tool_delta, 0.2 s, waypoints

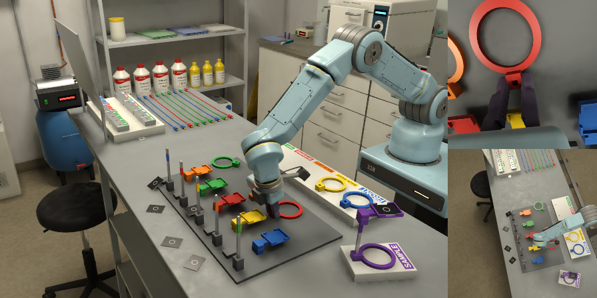R 123 586 829, 21 97 12, 50 0 -87, 17. Base. Camera 612, 0 44 90, 100 1 0

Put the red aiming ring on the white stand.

R505498485500500500483
